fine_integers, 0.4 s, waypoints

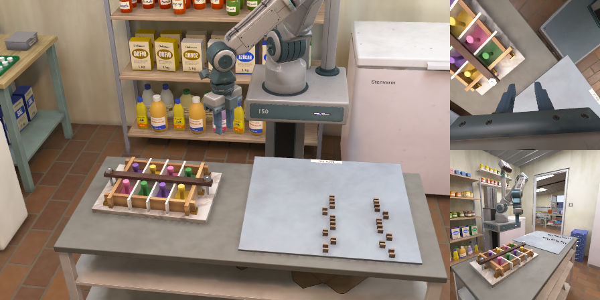R 447 -160 194, 0 1 -100, -79 61 0, 34. Base. Camera 1835 69 1009, -83 -14 -54, -14 99 -3
44710,-16014,19408,-13812,28156,100,3400,0,0,0

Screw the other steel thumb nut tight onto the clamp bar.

done
